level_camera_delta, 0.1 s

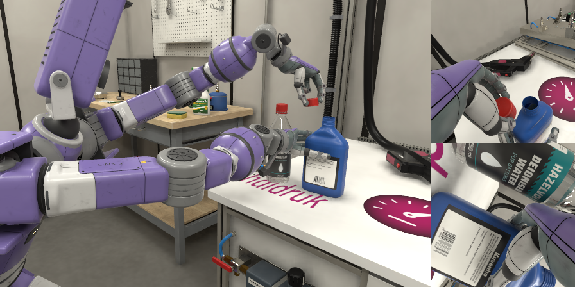R 305 267 907, 98 18 -9, 9 0 100, 96, tips 16 -13 123, 21 106 124, 4 107 125, -12 107 121. L 276 128 939, 22 94 -28, -89 7 -45, 31, tips 15 -22 124, 24 -67 125, 7 -70 125, -11 -43 56. Camera 393, 0 26 96, 100 0 0

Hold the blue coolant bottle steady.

R500500500500500500500t499503501i500498501m500497500r500497500 L500500500500500500485t501483496i499506498m500510496r500500500
